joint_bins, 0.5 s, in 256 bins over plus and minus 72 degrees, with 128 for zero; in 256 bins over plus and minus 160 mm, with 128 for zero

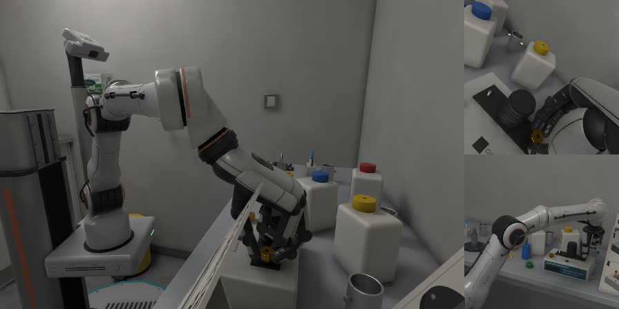R joints 52 26 64 6 78 -74, 564 -464 962, -1 1 -100, 99 -10 -1, 18, tips 21 46 177, 34 86 178, 9 85 177, -14 61 80, -31 59 72. Torso joints 293. Base. Camera 488 -845 1224, 4 97 -23, 100 -4 0

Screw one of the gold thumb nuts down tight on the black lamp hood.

126 131 124 128 128 128 46 127 122 129 129 132 129 128 132 129 128 128 128 128 128 128 128 128 128 128
